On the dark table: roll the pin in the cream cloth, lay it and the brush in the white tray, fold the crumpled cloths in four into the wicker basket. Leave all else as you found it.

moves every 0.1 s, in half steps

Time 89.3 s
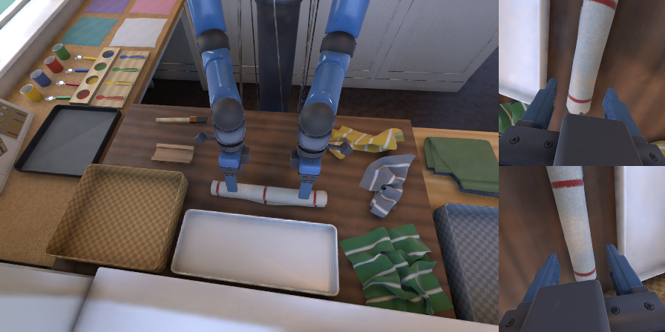C561 R479663327497597474487474404066e465617420 L529663321497596474513526596065e557618411

Re502538494 Le497538492
Re501538492 Le497538492
Re501538492 Le497538490
R500500500e501538490 L500500500e497538490
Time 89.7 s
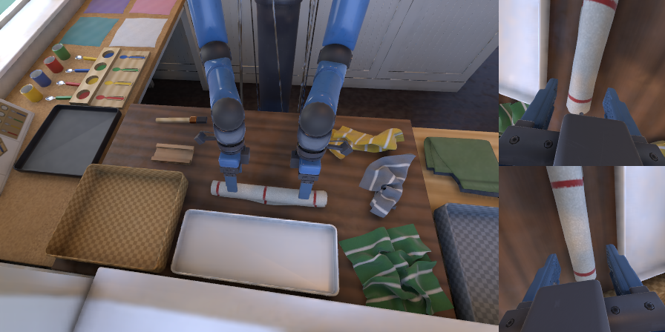C561 R479663327497597474487474404066e466625418 L529663321497596474513526596065e556626409

Re501534490 Le497534490
Re501528492 L500500500e497528490
Re502522494 Le497522492
Re502518494 Le498518494
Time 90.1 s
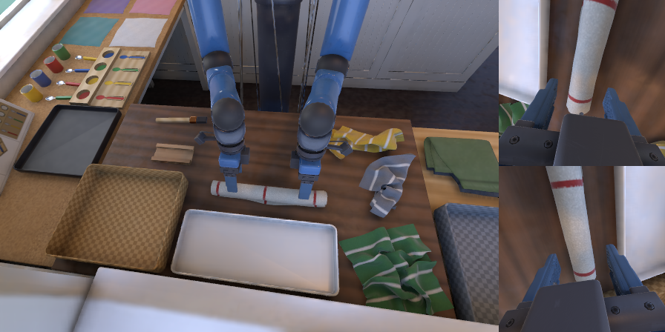C561 R479663327497597474487474404066e466632417 L529663321497596474513526596065e556633407

R500502500
Re500508498 L500502500e500508498
hold
hold
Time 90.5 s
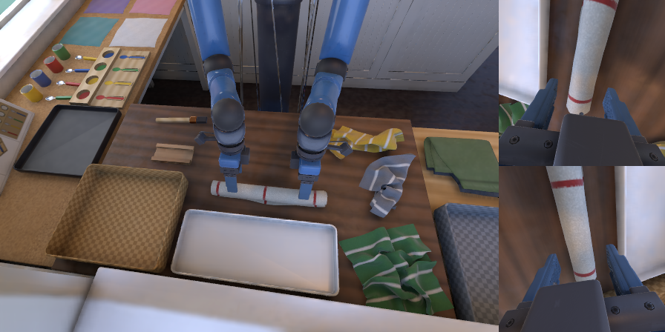C561 R479663327497597475487474404066e466634416 L529663321497597474513526596065e555635406

hold
hold
R500506500 L500506500
R500514498 L500514498
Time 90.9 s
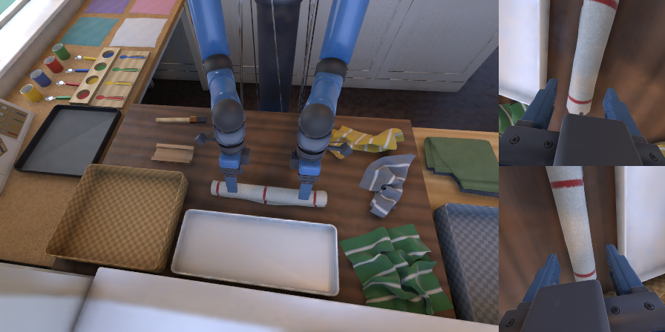C561 R479664327496597475487474404066e466633416 L529664320497596474513526596065e555635406

R500522496 L500522498
R500526496500500498497 L500528496500500500497
R500530496 L500530496
R500530494 L500530496
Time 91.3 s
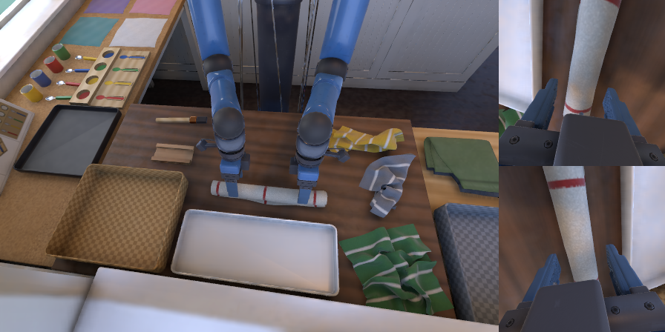C561 R479670326497597475487475404066e466634417 L528670320497597474513526596065e556635407

R500530496 L500528496
R500528496498502500495 L500528494500502500497
R500522496 L500522496
R500516498 L498516498500500500500
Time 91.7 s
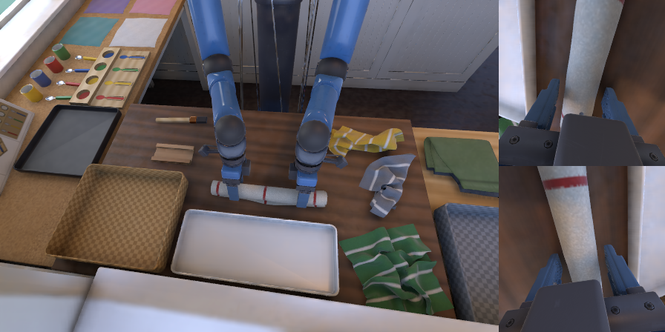C561 R479675325497597474486474404061e466634417 L528675318497597474513526596061e556635407

R500508498
L500502500
hold
hold
R500498500500498500491 L500498498500500500491
